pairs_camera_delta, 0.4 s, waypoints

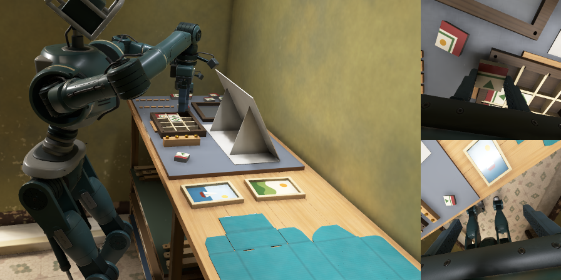R -82 -119 1349, -8 92 38, -5 38 -92, 110. L -126 -167 2061, -8 92 39, 36 39 -85, 47. Base. Camera 1590, 8 -92 -38

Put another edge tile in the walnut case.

R: position x=+0 y=+0 z=+0 | L: position x=+23 y=+36 z=-71 rotation rx=+0.0 ry=+2.9 rz=+1.2 grip=-10 | base forward=+0 left=+0 turn_left=+0.0
